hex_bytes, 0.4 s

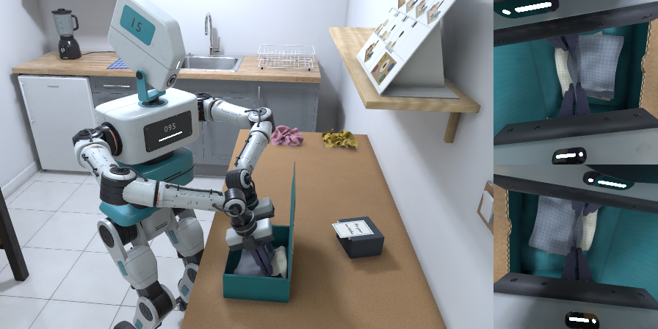R 64 825 898, 37 93 3, 93 -37 -6, 4. L 71 829 998, 37 93 -7, -93 37 6, 5. Base. Camera 1673, 0 47 88, 100 0 0

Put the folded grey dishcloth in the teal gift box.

7F88078418038087F3FF17FC7FB840800800800FDB800800800
